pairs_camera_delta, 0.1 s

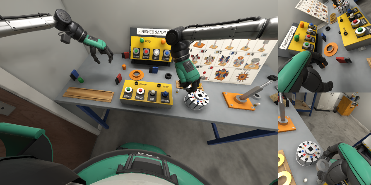R 224 -35 442, 18 49 85, 42 74 -52, 30, tips 15 25 124, 24 71 125, 6 70 125, -10 42 56, -22 41 51. L -201 -181 533, 1 57 82, -97 19 -12, 46, tips 15 -16 124, 24 -77 126, 6 -77 126, -10 -40 66, -21 -39 60. Base. Head 9 49. Camera 464, -2 -57 -82

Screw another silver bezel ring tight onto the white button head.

R: position x=-62 y=-12 z=+11 rotation rx=-0.1 ry=-2.6 rz=-3.7 grip=-15 thumb thumb_x=+1 thumb_y=+17 thumb_z=-4 index index_x=-1 index_y=-9 index_z=-2 middle middle_x=+1 middle_y=-7 middle_z=-2 ring ring_x=+0 ring_y=+0 ring_z=+0 little little_x=+0 little_y=+0 little_z=+0 | L: position x=+0 y=+0 z=+0 grip=-1 thumb thumb_x=+1 thumb_y=+0 thumb_z=+0 index index_x=+0 index_y=+0 index_z=+0 middle middle_x=+0 middle_y=+1 middle_z=+0 ring ring_x=+0 ring_y=+0 ring_z=+0 little little_x=+1 little_y=+0 little_z=+0 | base forward=+0 left=+0 turn_left=+0.0 | head pan=-0.1 tilt=-0.1
